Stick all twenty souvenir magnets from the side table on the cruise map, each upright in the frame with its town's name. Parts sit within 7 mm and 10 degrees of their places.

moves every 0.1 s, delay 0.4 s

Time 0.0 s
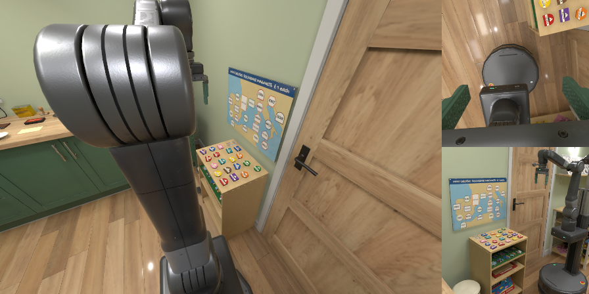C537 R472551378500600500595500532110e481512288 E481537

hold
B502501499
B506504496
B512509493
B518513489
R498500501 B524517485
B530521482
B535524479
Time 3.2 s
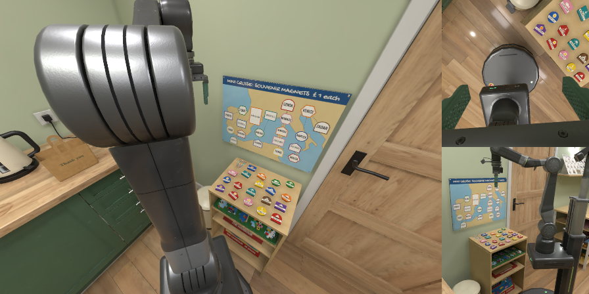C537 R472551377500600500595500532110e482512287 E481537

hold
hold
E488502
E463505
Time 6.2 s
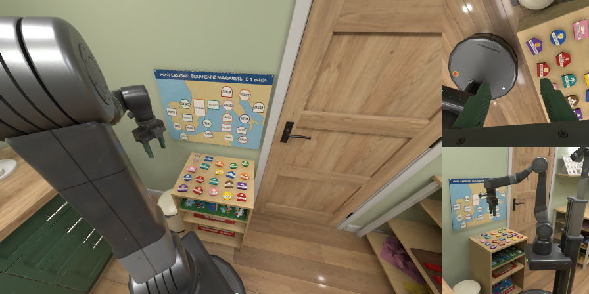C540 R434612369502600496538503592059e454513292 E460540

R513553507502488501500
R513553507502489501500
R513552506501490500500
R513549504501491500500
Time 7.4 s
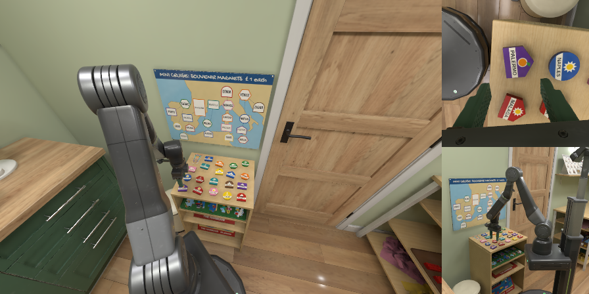C540 R447668376500600500498500600059e445529330 E460540

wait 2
R499499499
hold
R500499499
hold
R500503499
R498509500
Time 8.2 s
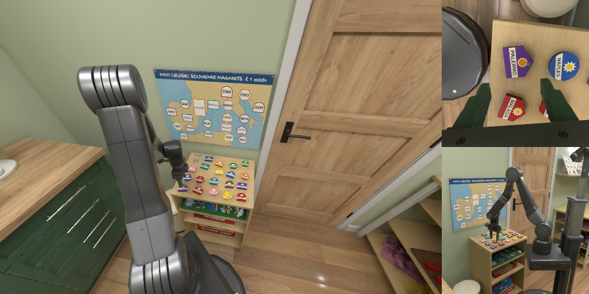C540 R447668376500600500498500600059e445529330 E460540

R497515501
R496519502
R496520502
R496518502
R497512501
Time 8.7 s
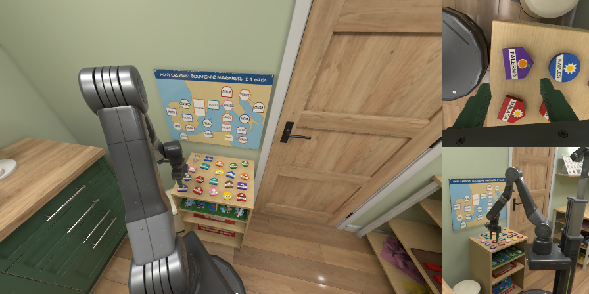C540 R447671377500600500498500600059e444531333 E460540

hold
R500500499
hold
hold
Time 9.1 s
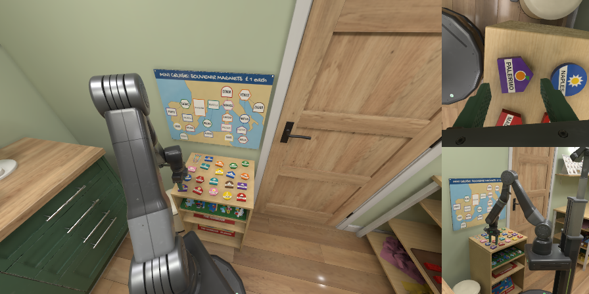C540 R445679378500600500498500600059e441536339 E460540

R500507499
R500515499
R500516499
R500511499
R500506499
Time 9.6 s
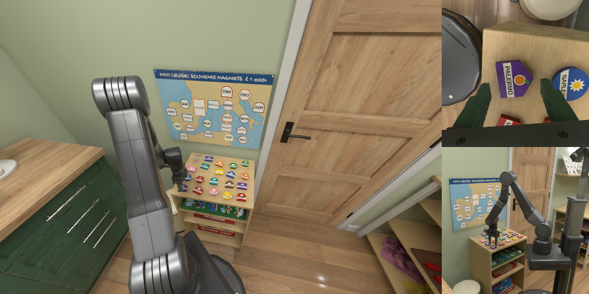C540 R445680378500600500498500600059e441537340 E460540

hold
hold
R501499499501500500460
R501499499500500500460
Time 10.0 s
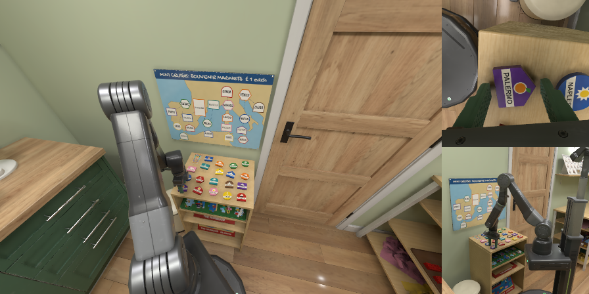C540 R445686378500600500498500600059e439541344 E460540

R500499499500500500460
hold
R500499499500500500460
R500499499500500500490
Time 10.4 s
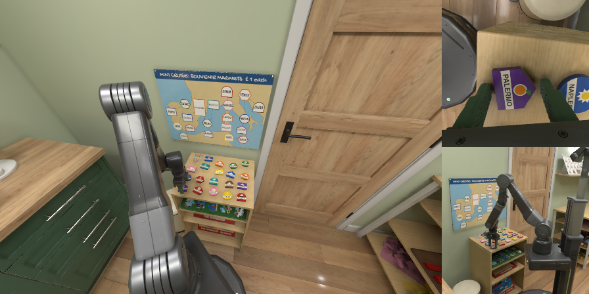C540 R445686378500600500498500600059e439541344 E460540

R500499499500500500490
R500499499500500500490
hold
hold
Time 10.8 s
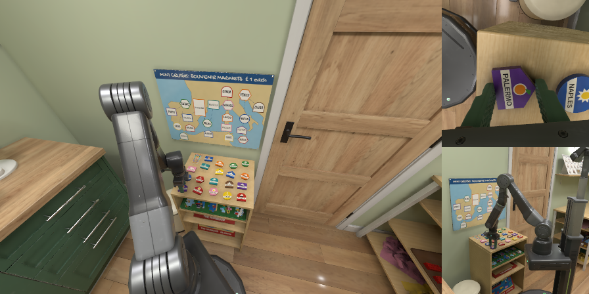C540 R445686378500600500498500600047e439541344 E460540

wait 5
R500491499505500500500
R503482500511501501500
R520477509515501502500
R537478521518501502500
R546481528519502502500
R547482529520502502500
R547482531520502501500
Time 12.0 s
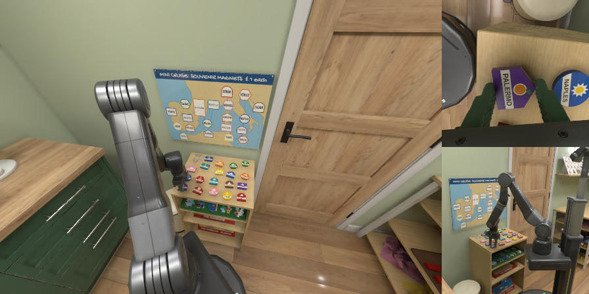C540 R448680380499599513499487599047e443536339 E460540

R545481533520502500500
R542477536520504497500
R538474538520504496500
R536471537519504496500
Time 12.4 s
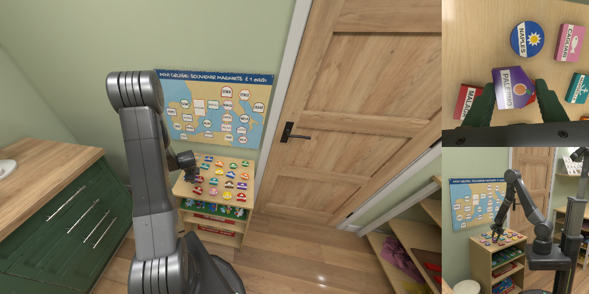C540 R467672392496591540502460592047e457533338 E460540

R538469535519504497500
R541467532520504497500
R542467529520503497500
R543467525520503497500
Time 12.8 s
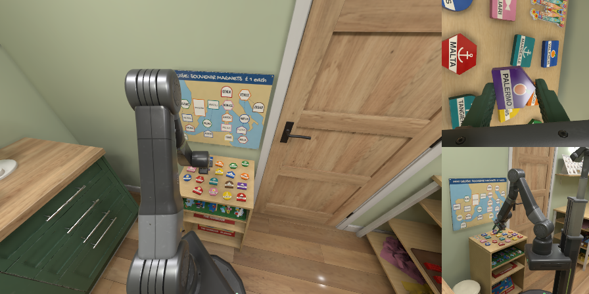C540 R484662408502576564505436576047e465532337 E460540

R544467523520503497500
R544467521520503497500
R544466519520503497500
R541467517520503497500
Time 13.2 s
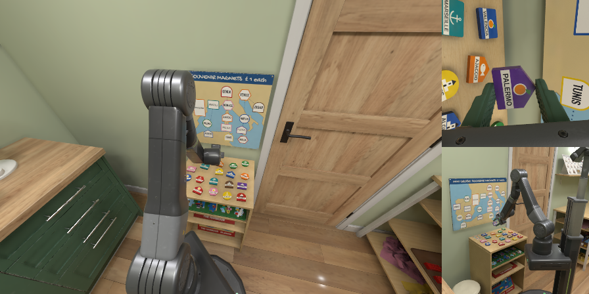C540 R502648421508555583505416555047e474533338 E460540

R538470515520503498500
R532474514520503498500
R525479514519503497500
R515488515517503497500
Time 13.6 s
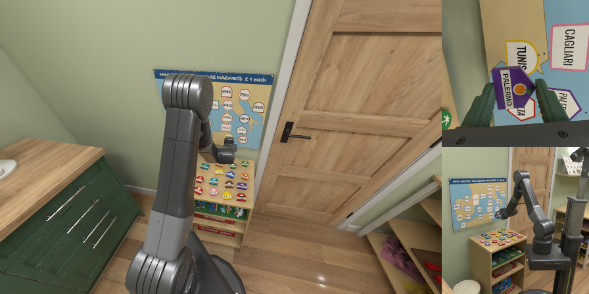C540 R518636429513532594503405532047e485537340 E460540

R507495515513502498510
R501499509507501499507
hold
hold
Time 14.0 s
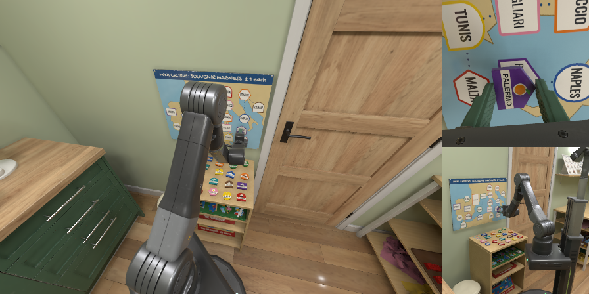C540 R531626436518504598500400504047e491544346 E460540

hold
hold
hold
hold
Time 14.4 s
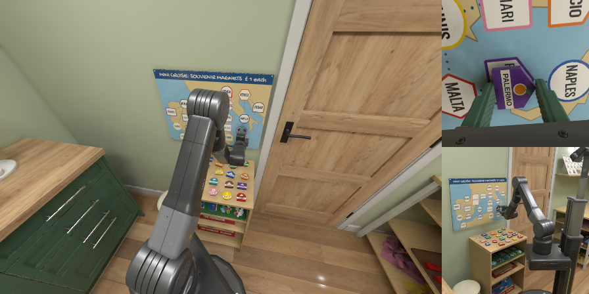C540 R532625439519495598499400495056e491547349 E460540

R499499501497500501500
R499499503494500501500
R499499503
R499500502
R500500502499500500500
R500499502
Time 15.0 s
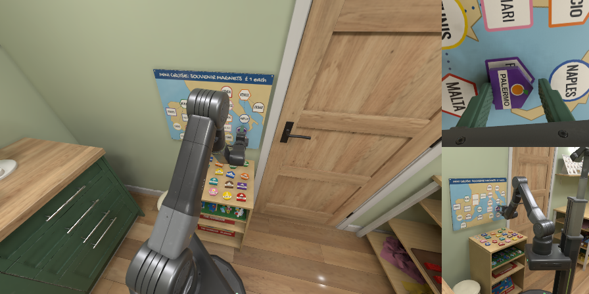C540 R532626440519498598500400498054e491546347 E460540

R500499502
R500501503500500500508
hold
hold
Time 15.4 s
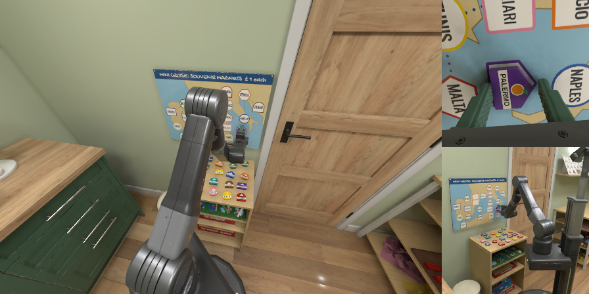C540 R532626441519501598500400501054e490546347 E460540

hold
hold
hold
hold
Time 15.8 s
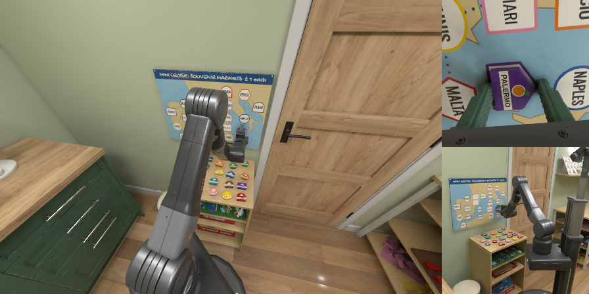C540 R532626442519501598500400501057e490546348 E460540

hold
R498499490496502502500
R495500481492504504500
R490504476489505506500
R485513475486506508496
R479518474483506509500
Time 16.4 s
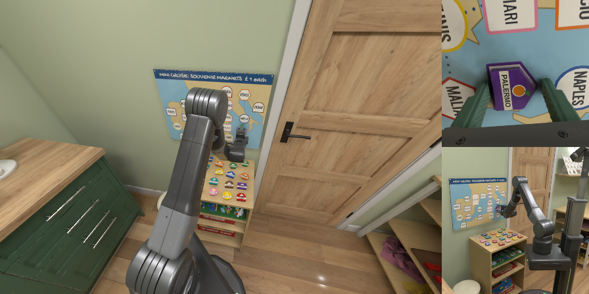C540 R532627441520504598501400504062e490545347 E460540

R474521473483504509500
R471523471483503510500
R470526471483502510500
R467526471483501510500
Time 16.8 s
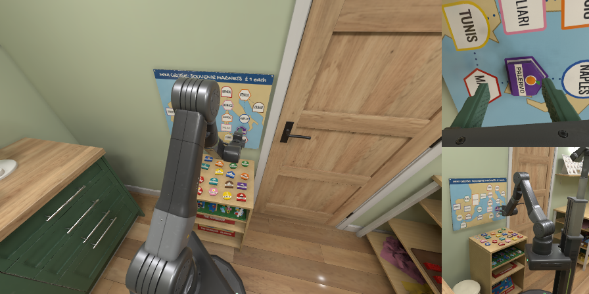C540 R524632429526529592515405526062e483536339 E460540

R466527470483500510500
R465527470483499510500
R466527470483498510500
R467526471483496510500
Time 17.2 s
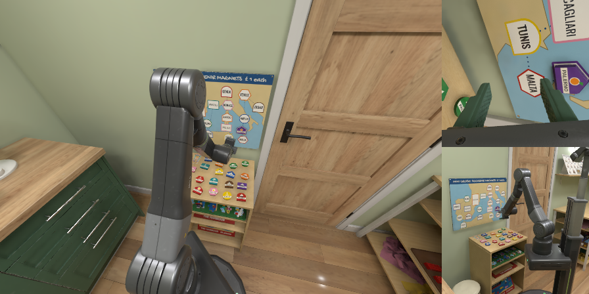C540 R513642418524551583527415545058e475530333 E460540

R468524472482495509500
R469522472482496507500
R469520473482497506500
R469521472481497505500
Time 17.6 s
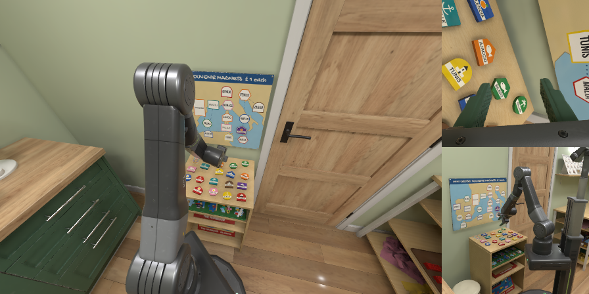C540 R499654406512573568537433565058e471528331 E460540

R469522471480498503500
R470523470480499502500
R472523470481500502500
R475522471482502501500
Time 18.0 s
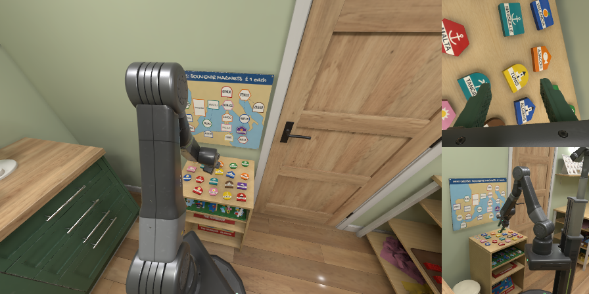C540 R486664394502589546538457582058e466528331 E460540

R477519473482502501500
R481516476484502500500
R486512481488502500500
R492507489493501500500
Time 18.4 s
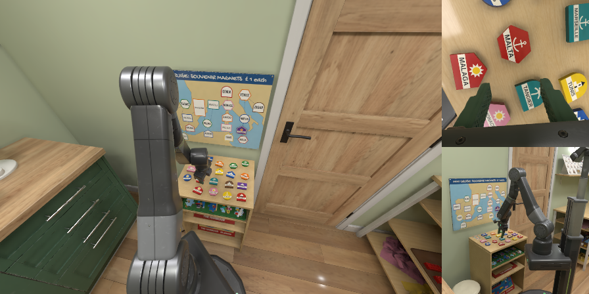C540 R473675380500599515540486591058e460531336 E460540

R497502496
hold
hold
R500507499
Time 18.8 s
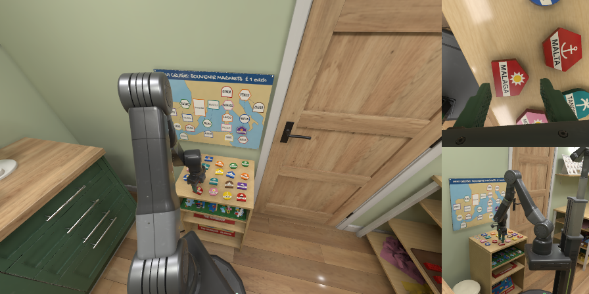C540 R468679374500600500542500591058e455535341 E460540

R500515499
R500516499
R499511499
R499505499
hold
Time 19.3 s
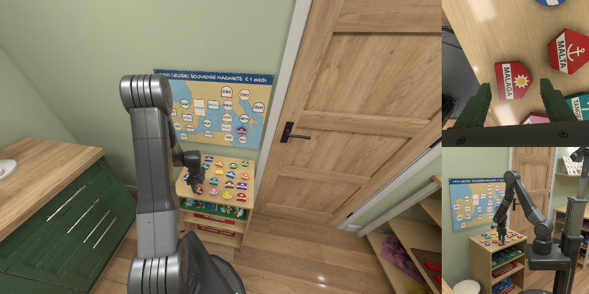C540 R468683374500600500542500591058e455537344 E460540

R500500499
R500500499500500500460
R500499499500500500460
R500499499500500500460
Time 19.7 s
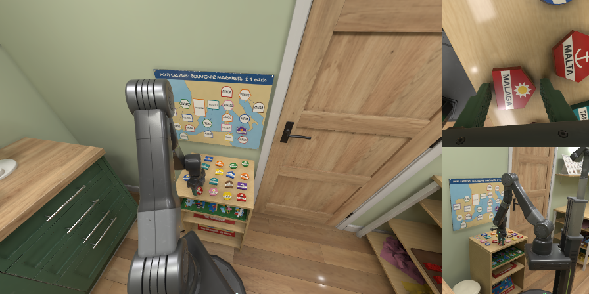C540 R468686374500600500542500591058e455540346 E460540

R500499499500500500460
R500499499500500500490
R500499499500500500490
R500499499500500500490
hold
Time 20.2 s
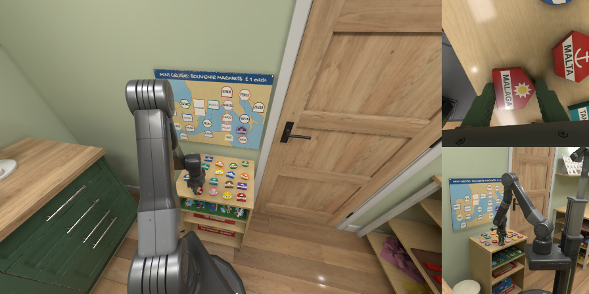C540 R468686374500600500542500591047e455540346 E460540

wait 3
R500491499505500500500
R503482500510499500500
R517480508515497500500
R532483519518497499500
R539487527520497498500
R537489532520497497500
